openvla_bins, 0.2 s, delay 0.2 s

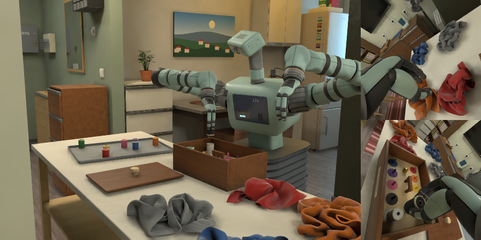R 121 26 1439, -1 98 18, -3 18 -98, 22, tips 13 22 104, 18 57 105, 3 56 105. L 315 -13 1112, -1 98 18, 49 -15 86, 21, tips 12 -23 104, 18 -56 105, 3 -56 105. Base. Camera 442, 0 -98 -17

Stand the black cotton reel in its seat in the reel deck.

133 143 127 128 126 127 22 128 128 128 128 128 128 128 128 128 128 128 128 128 128 128 67 128 128 128 128 128 128 128 128 128 128 128 128
